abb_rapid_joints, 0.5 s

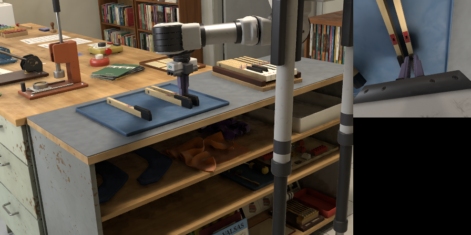R joints -68 90 98 117 93 83 131, 669 78 46, 0 0 -100, 2 -100 0, 10. Torso joints 639. Camera -723 1136 573, 76 -56 -34, -61 -79 -5
MoveAbsJ [-68.4,90.4,97.9,116.5,93.1,82.6,130.7], vmax, fine, tool0;
g_MoveTo 10.0;
Set_torso [639.1];

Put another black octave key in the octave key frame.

MoveAbsJ [-63.6,95.9,89.8,118.1,84.7,87.2,125.1], vmax, fine, tool0;
g_MoveTo 0.0;
